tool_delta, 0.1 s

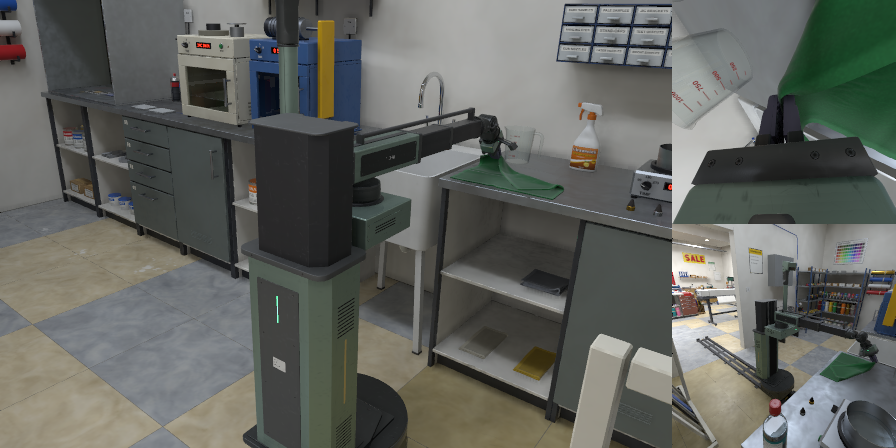R 655 545 2210, 41 78 48, -50 63 -60, 5. Base. Camera 1485, 0 36 93, 100 -1 0

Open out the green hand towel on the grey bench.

R500504516483500500501 B500500500
